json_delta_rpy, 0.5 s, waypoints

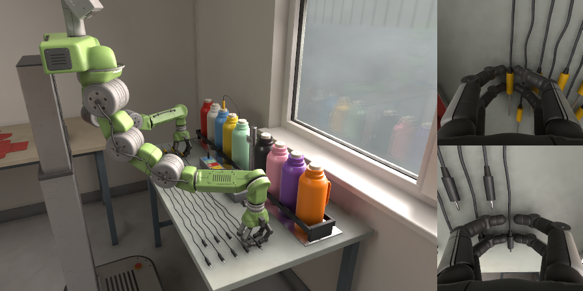R 492 -472 -3, 0 0 -100, 100 -1 0, 11, tips 18 -13 130, 18 13 130, -18 13 130, -18 -13 130. L 500 346 15, 0 0 -100, -100 2 0, 12, tips 19 13 146, 18 -15 146, -18 -14 147, -18 14 147. Base. Camera -20 -1279 791, 39 83 -39, 91 -42 -1

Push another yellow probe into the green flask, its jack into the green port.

{"right": {"position": {"x": -0.1, "y": 0.1, "z": -1.0}, "rotation": {"roll": 0.0, "pitch": 0.1, "yaw": 0.0}, "grip": 0.00, "thumb": {"thumb_x": 0.0, "thumb_y": 5.7, "thumb_z": 0.1}, "index": {"index_x": 0.0, "index_y": -8.8, "index_z": 0.1}, "middle": {"middle_x": 0.0, "middle_y": 0.0, "middle_z": 1.0}, "ring": {"ring_x": 0.0, "ring_y": 0.0, "ring_z": 1.0}}, "left": {"position": {"x": -0.3, "y": -0.4, "z": -1.4}, "rotation": {"roll": -0.2, "pitch": 0.0, "yaw": 0.0}, "grip": 0.00, "thumb": {"thumb_x": -1.0, "thumb_y": -4.3, "thumb_z": 0.2}, "index": {"index_x": 0.0, "index_y": 7.2, "index_z": 1.1}, "middle": {"middle_x": 0.0, "middle_y": 1.0, "middle_z": 0.0}, "ring": {"ring_x": 0.0, "ring_y": -1.0, "ring_z": 0.0}}, "base": {"forward": -0.1, "left": -0.1, "turn_left": 0.0}}
